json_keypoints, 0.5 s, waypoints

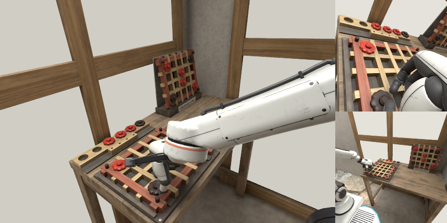R 501 -19 60, 12 3 -99, 72 -70 6, 7, tips 24 46 153, 26 84 156, 10 64 89, -14 61 79, -32 59 72. Base. Camera 213 332 524, 50 -75 -44, -84 -53 -6
{"arm": {"points": [486.7, -22.8, 178.8, 490.8, -9.4, 58.8, 510.3, -28.2, 60.5], "thumb": [24.5, 45.5, 152.8], "index": [25.6, 84.3, 156.0], "middle": [9.5, 63.6, 89.1], "ring": [-14.3, 60.6, 79.3], "little": [-31.7, 59.4, 72.0]}, "base": [0.0, 0.0, 0.000]}

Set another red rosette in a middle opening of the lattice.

{"arm": {"points": [630.7, -64.3, 189.3, 629.7, -51.6, 68.8, 653.3, -76.7, 70.8], "thumb": [24.5, 41.1, 153.6], "index": [24.5, 92.0, 156.0], "middle": [8.5, 61.8, 104.3], "ring": [-14.1, 57.4, 90.5], "little": [-30.4, 55.7, 84.0]}, "base": [-0.1, 0.0, 0.000]}
